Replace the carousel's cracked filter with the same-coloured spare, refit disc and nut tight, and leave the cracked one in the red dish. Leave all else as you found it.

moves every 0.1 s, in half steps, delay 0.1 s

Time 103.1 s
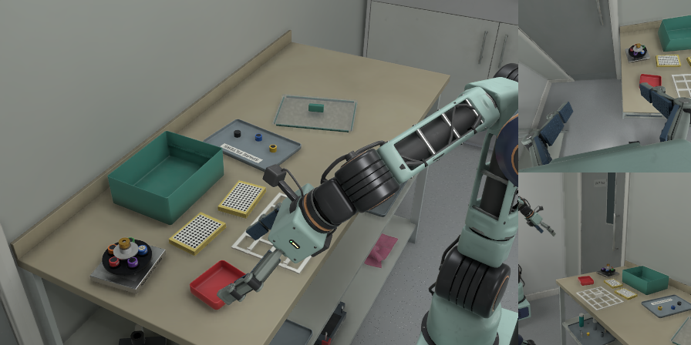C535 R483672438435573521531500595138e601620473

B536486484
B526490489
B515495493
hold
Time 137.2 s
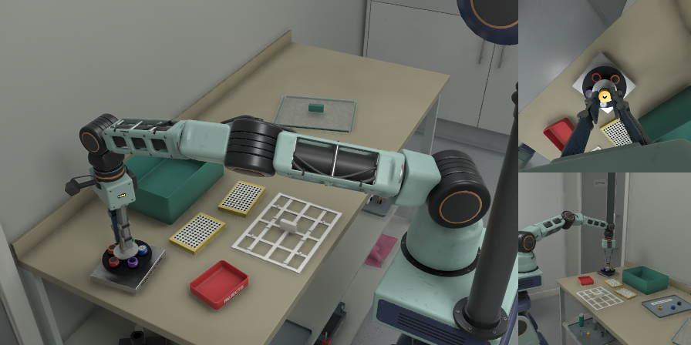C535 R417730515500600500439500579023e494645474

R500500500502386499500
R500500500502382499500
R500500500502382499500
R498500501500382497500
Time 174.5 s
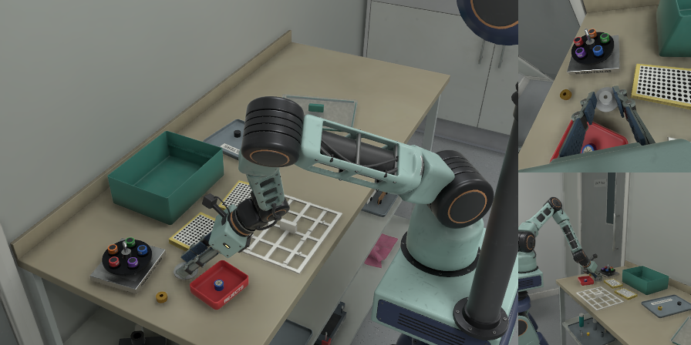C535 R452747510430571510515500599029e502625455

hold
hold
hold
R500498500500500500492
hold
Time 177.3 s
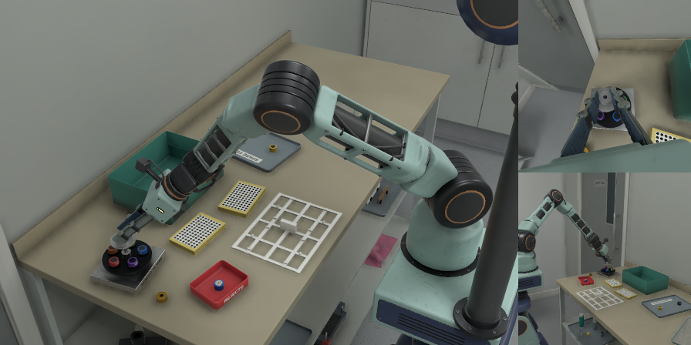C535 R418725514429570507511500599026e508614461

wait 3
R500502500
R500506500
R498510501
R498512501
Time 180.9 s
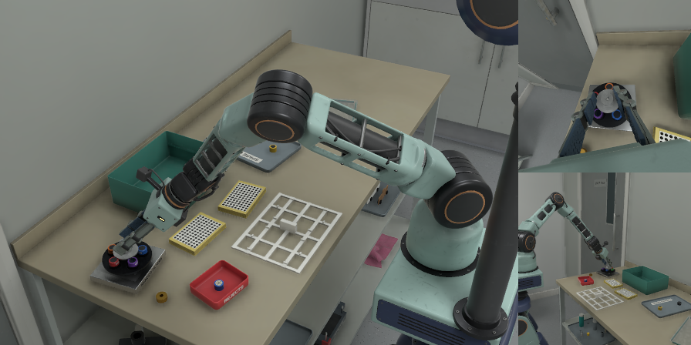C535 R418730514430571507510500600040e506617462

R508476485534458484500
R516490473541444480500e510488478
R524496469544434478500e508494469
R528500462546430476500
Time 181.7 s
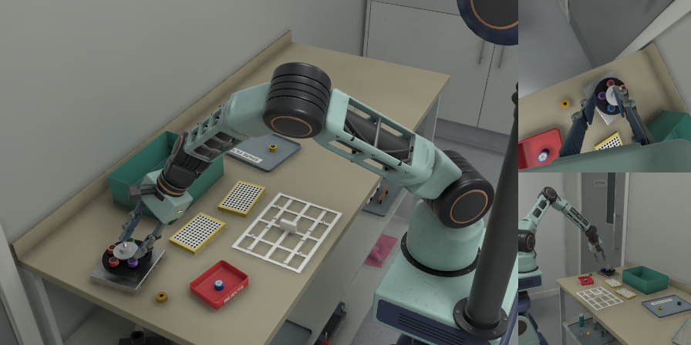C535 R427724502448585501430457557040e512610453

R530500464536424480500
R531502465533424480500
R529504470530422479500
R526510472527420479500
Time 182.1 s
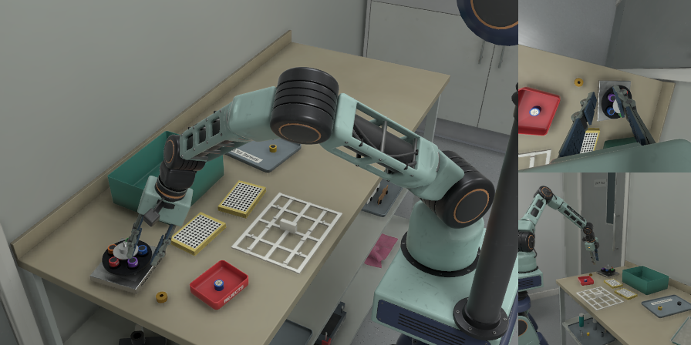C535 R434724495461592500408461495040e514609447

R520516475524418479500e492512494
R517524480520420480500e486518499
R512532487516418481500e479522510
R508538493514416483500
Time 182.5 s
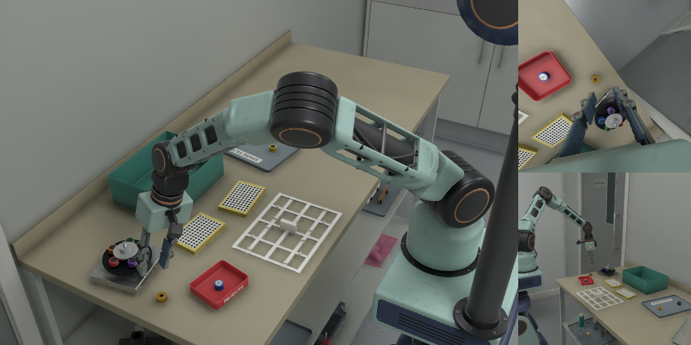C535 R439728489476597498426480436040e513611446

R503542497513418481500
R502544499510420481500
R502542499508426482500
R501536502507438486500e480534507
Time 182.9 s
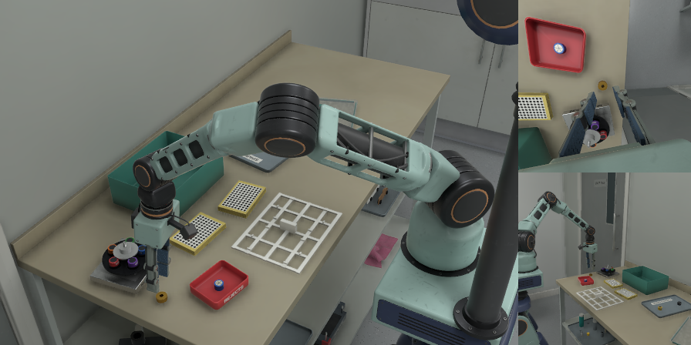C535 R440737488492600497477495403040e507618450

R500524500506456492500
R502514499503472495500
R500506500500486497500
R500502500500496500500
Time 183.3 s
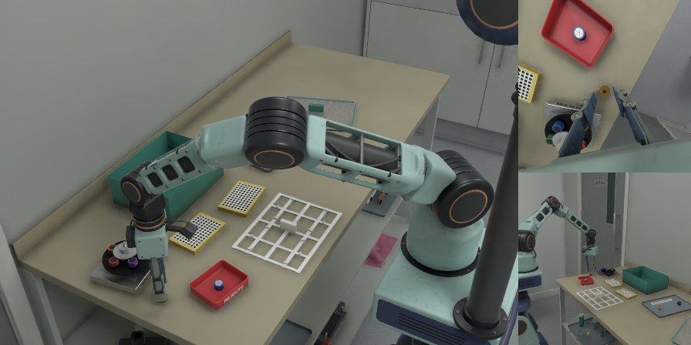C535 R440742488500600500513500401040e503624452

hold
R500500500
hold
hold
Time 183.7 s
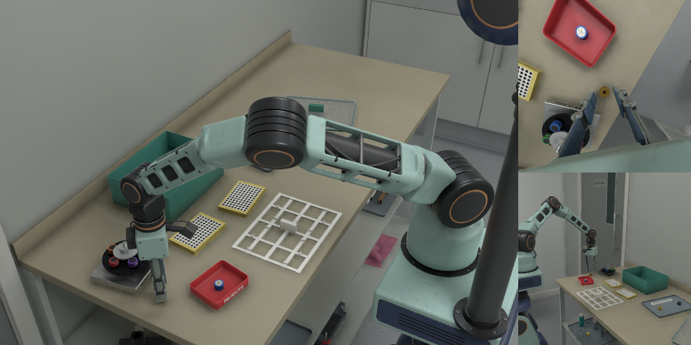C535 R440743488500600500515500401040e503624452

hold
R500512500
R498526501
R498530501
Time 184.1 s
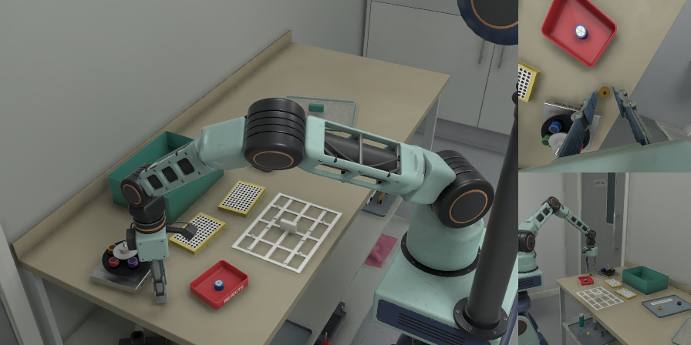C535 R440745488500600500515500401040e503624452

R500526500
R500516500
hold
hold
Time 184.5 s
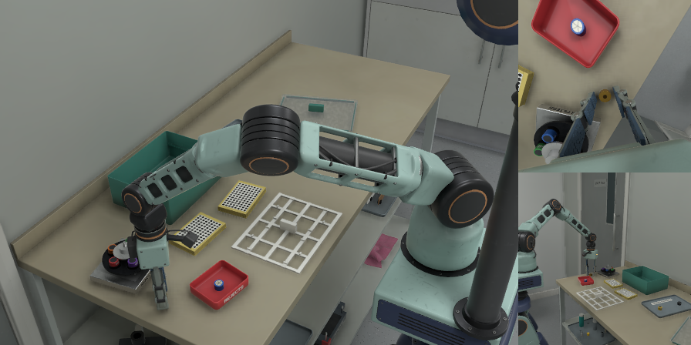C535 R440749489500600500515500401040e501628453

R502500499500500500479
hold
hold
hold
hold
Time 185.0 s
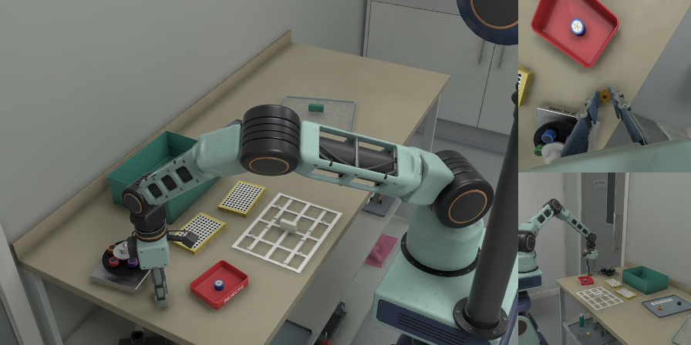C535 R440749488500600500515500401024e501628453

hold
R500498500500500500493
R500498500500500500504
hold
hold
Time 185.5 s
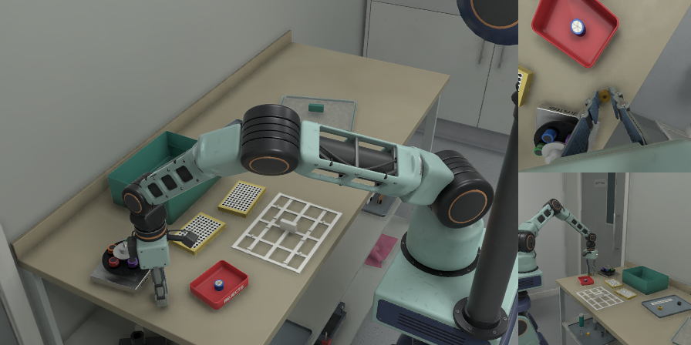C535 R440749488500600500515500401024e501628453

hold
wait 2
R498480501500498500500
R498458501500492500500
R500440500500470500500e518464500
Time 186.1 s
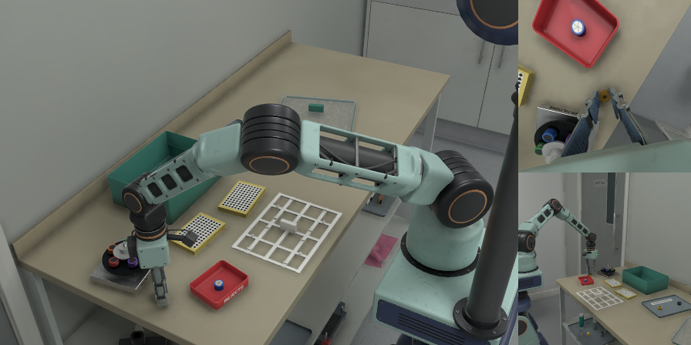C535 R440748489500600500515500401024e502627453

R499430498500444500500e522458507
R495422504500422497500e524454519
R489422512500412497500e520460530
R475438527500408500500e508478543
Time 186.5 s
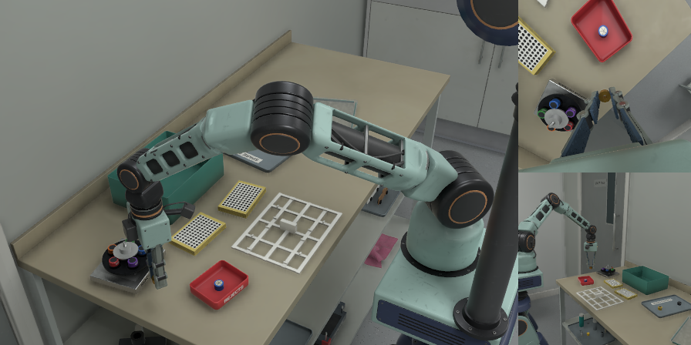C535 R440733489500600500552500414024e507617455

R463462543500410500500e492504555
R450482559499410498500e477530565
R440496568500408500500
R437502571500410500500
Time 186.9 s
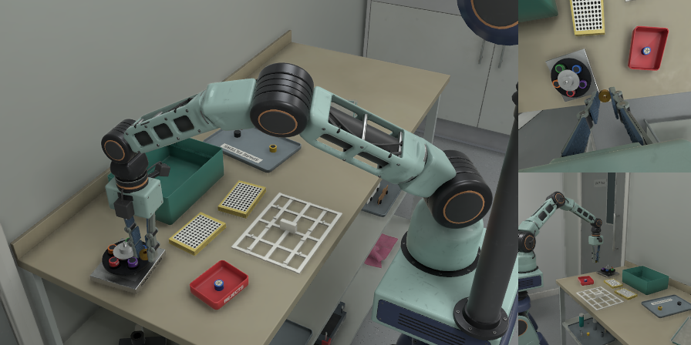C535 R432723498501600500595499468024e505618466

R441502569500414500500
R452506555500426503500
R465508539500442503500
R480512520500464503500
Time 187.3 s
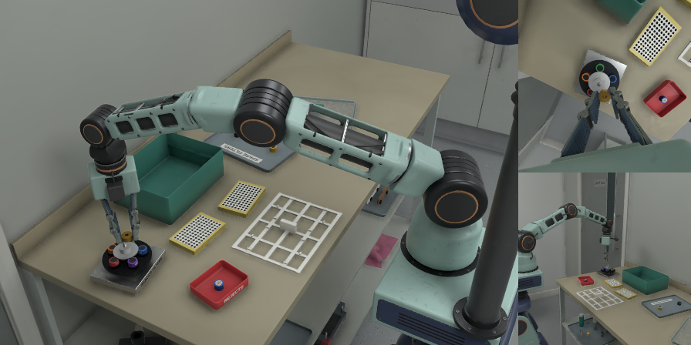C535 R420723512501600500595499531024e499633482

R493518504500484503500
R499514498501494502500
hold
R500502500
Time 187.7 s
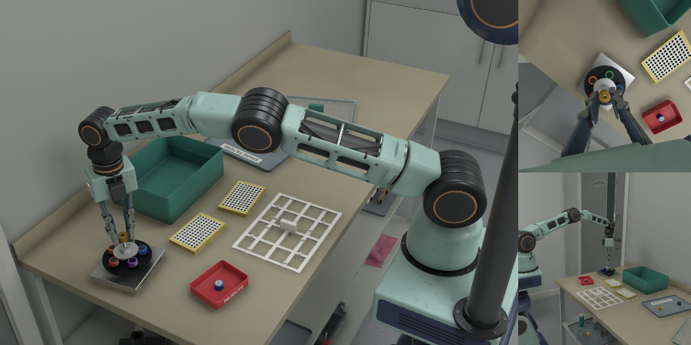C535 R417726515500600500588500547024e498638485

hold
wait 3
R500502500
R501506502
R501510502
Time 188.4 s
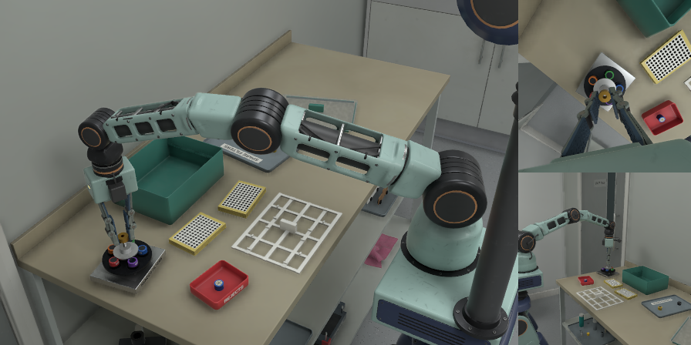C535 R417727515500600500588500547024e498638485

R501512502
R500510500
R500510500
R500508500
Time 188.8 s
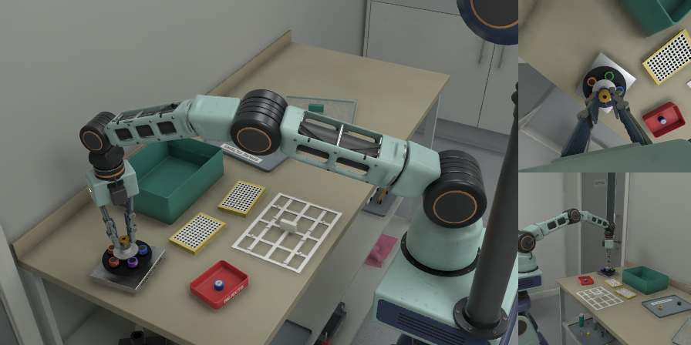C535 R417729515500600500588500547024e498639485

hold
hold
R500504500500546500500
R500504500500594500500
R500504500500610500500e494508481
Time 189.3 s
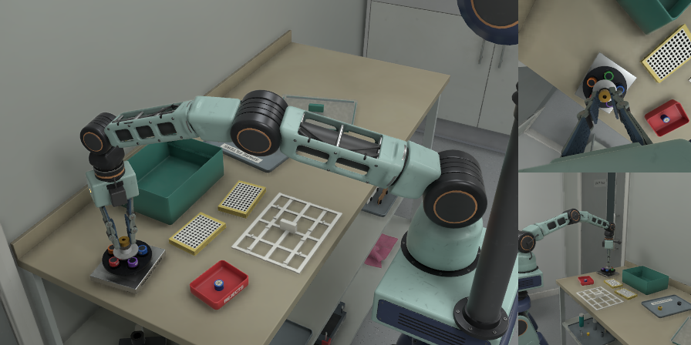C535 R418730515500600500597500525024e497640485

R500504500500610500500
R500504500500612500500
R500504500500612500500
R500504500500612500500
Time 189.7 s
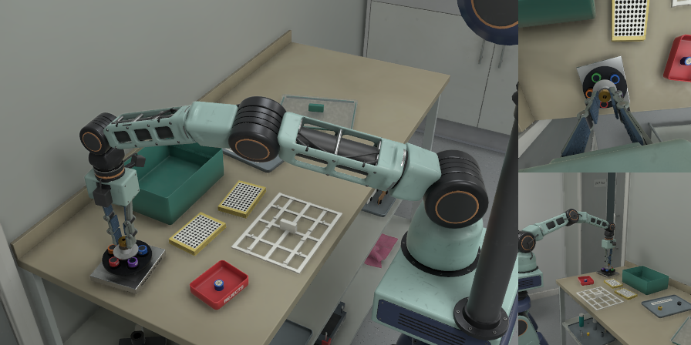C535 R418730515500600500584500445024e496641482

R498504501501614502500
R498504501501612502500e496508483
R498504501501612502500
R498504501501612502500
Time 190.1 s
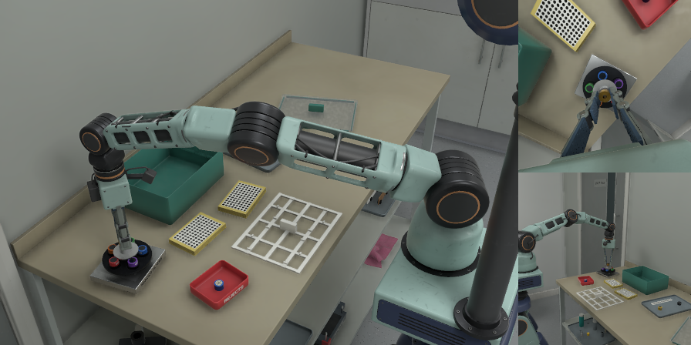C535 R418730515500600500514500401024e495643479

R498504501501612502500
R498504501501612502500
R498504504501612502500
R498504504501614502500e495510488
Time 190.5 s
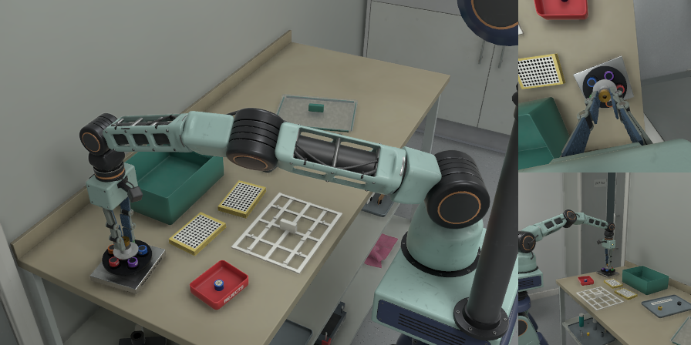C535 R418730515500600500436500423024e495644477

R498504504501612502500
R498504504501612502500
R498504504501614502500
R501504504501612502500
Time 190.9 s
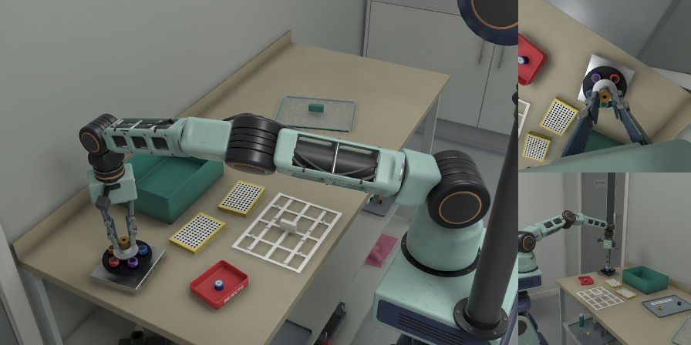C535 R418730514500600500401500486024e494645476

R501504504501612502500e495510488
R501504504501612502500
R501504504501612502500
R501504504501612502500
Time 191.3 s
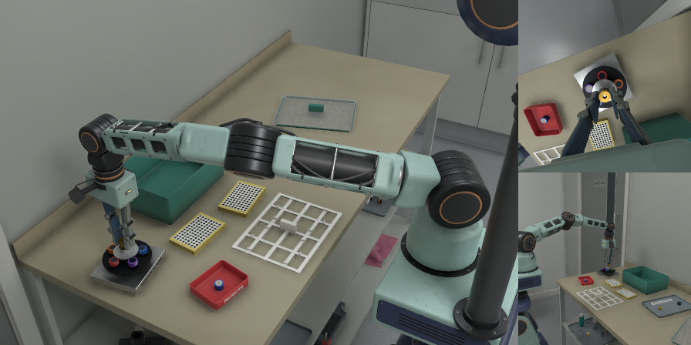C535 R417730515500600500424500565024e494647474

R501504504500614500500
R503504503500614500500e496514490
R503504503501604502500
R503504503502564499500
